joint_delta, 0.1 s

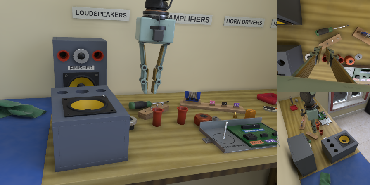R joints 45 49 89 0 44 139, 633 -613 120, -2 2 -100, -8 -100 -2, 20. Torso joints 157. Camera -162 -335 369, 91 -27 -31, -27 -96 5

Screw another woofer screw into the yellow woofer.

R500522481496481473500
